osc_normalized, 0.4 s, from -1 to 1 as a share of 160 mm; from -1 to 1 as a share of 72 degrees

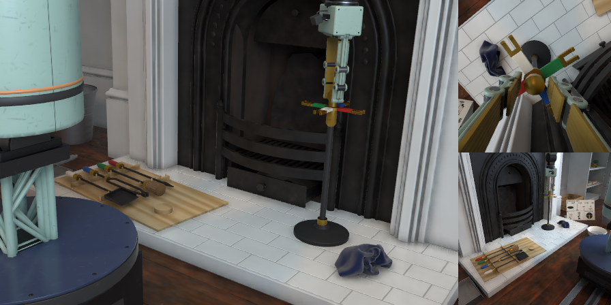R 836 -305 496, 0 0 -100, 68 73 0, 49. Base. Camera -619 -953 794, 79 54 -30, 58 -82 3

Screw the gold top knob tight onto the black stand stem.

[0.002, 0.000, 0.001, 0.000, -0.001, 0.478, 0.45, 0.000, 0.000, 0.000]
